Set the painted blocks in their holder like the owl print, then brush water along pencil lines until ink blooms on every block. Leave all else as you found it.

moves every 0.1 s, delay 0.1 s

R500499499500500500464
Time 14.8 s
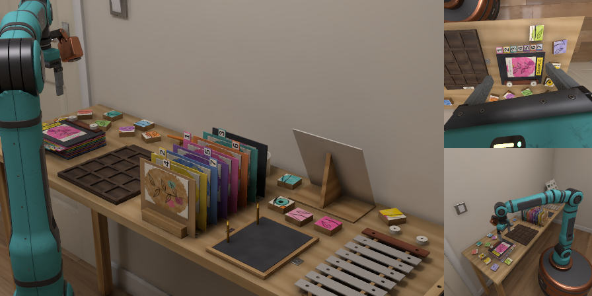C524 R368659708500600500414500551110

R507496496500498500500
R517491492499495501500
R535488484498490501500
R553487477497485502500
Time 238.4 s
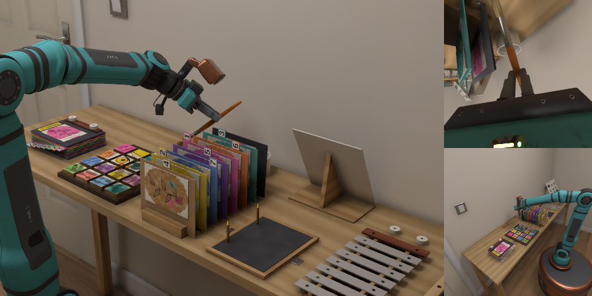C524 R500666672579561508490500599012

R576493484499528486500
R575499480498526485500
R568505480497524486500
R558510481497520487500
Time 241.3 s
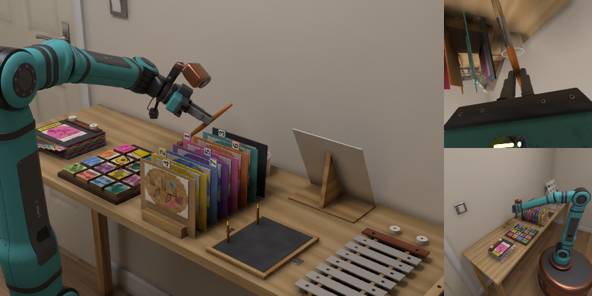C524 R488670676582557497502501600012

R420516516500481510500
R420516516499481510500
R420516516499481510500
R420516517498481510500
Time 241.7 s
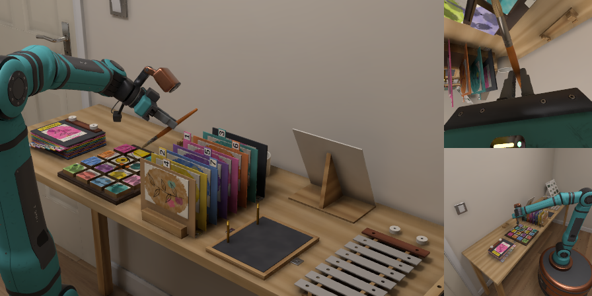C524 R462676681575565514481501598012

R420517516498482509500
R420518516498482509500
R424519515498483508500
R437520512498486507500
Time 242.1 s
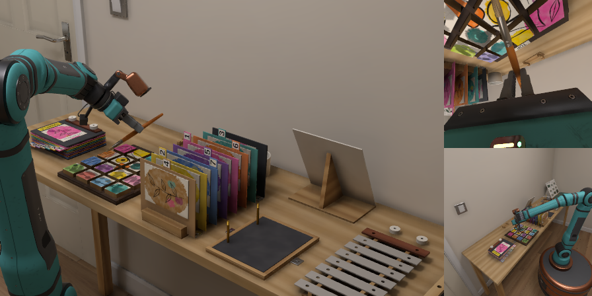C524 R437681687565572526462501593012

R454520508498490505500
R472514504499494504500
hold
R495502500
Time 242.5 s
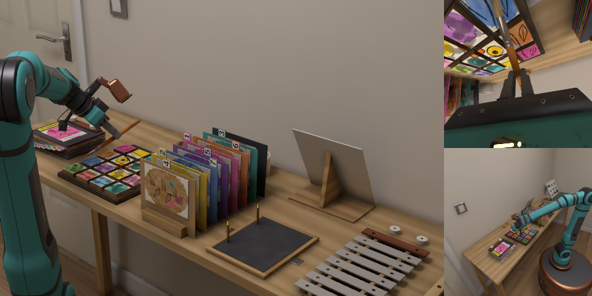C524 R422687690558575531452500588012

hold
hold
R500502499
R500505499
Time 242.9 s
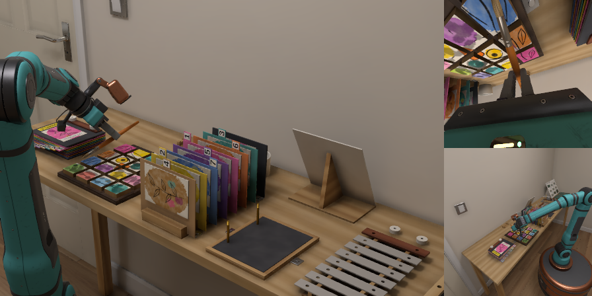C524 R422688690557576532452500588012

R500506499
R501505500
R505502502
R509501505
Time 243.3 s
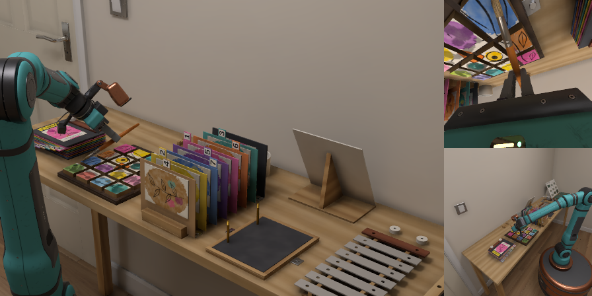C524 R422690690557576532452500588012

R512500507
R513500508500500499500
R514499508
R514499508
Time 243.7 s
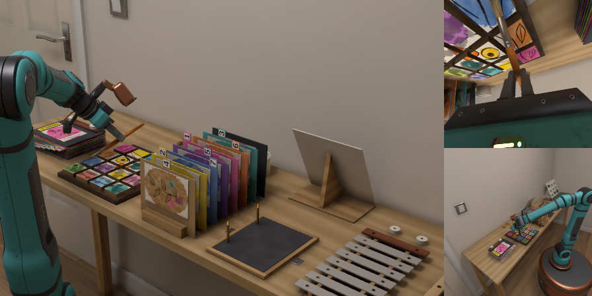C524 R426690692557576531452500588012

R514499509501500499500
R513498510
R511497512
R508497514
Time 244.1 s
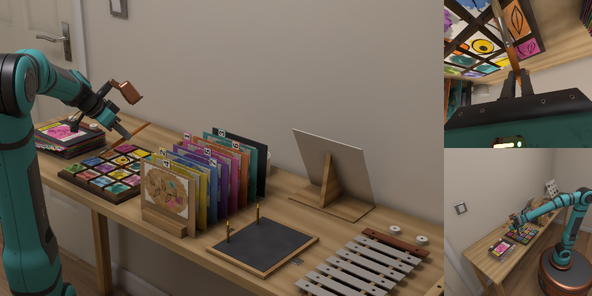C524 R430690696558575532452500588012

R505498516
R505500517
R507500514
R510500511
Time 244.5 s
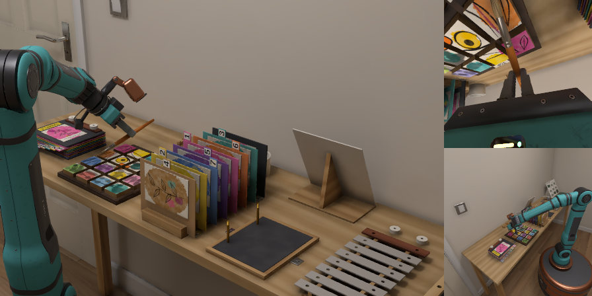C524 R432690701558575532452500588012

R512499507501500499500
R514499507
R514499506
R514499506
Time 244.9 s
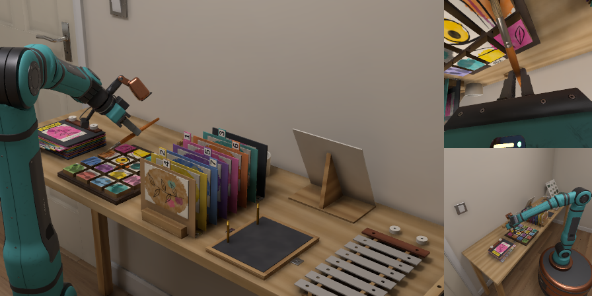C524 R436690704558575532452500588012

R514499506
R514499507
R511498511
R507497514500500499500
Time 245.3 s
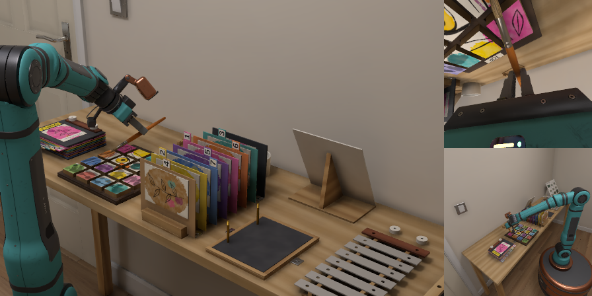C524 R441690707558574532452500588012

R505498517
R505500518
R507500515
R510500510
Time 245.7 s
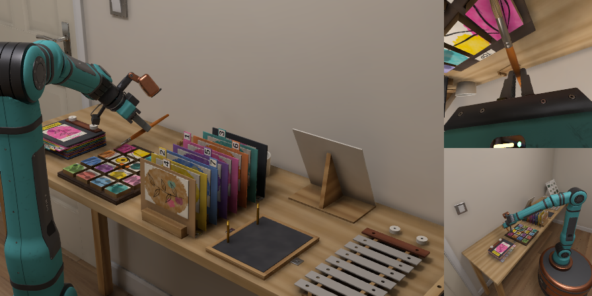C524 R442690712559574532452500588012

R513499507
R514499505
R514499506
R514499506
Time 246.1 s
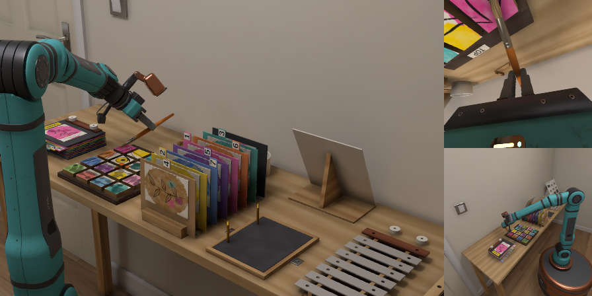C524 R446690715559574532452500588012

R515499505
R513499504501500499500
R503498499
R493497493
